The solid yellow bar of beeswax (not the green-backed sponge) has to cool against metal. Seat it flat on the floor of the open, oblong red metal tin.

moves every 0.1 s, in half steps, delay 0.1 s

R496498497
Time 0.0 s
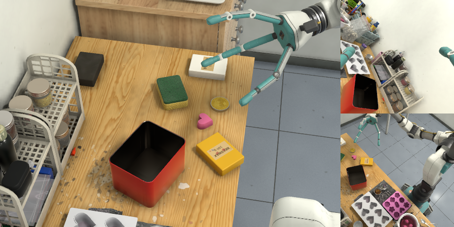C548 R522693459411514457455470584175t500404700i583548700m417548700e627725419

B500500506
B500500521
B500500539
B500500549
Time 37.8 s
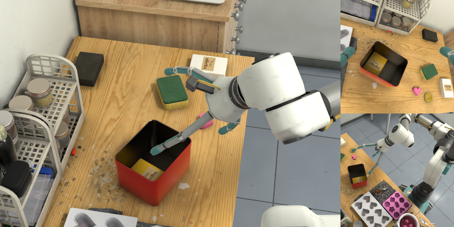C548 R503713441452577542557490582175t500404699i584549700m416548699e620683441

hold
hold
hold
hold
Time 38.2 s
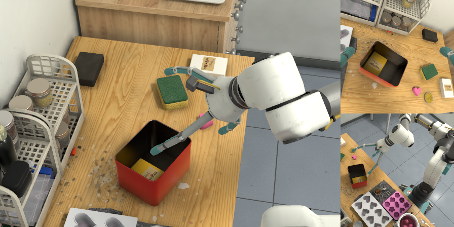C548 R503713441452577542557490582175t500404699i584549700m416548699e620683441

done
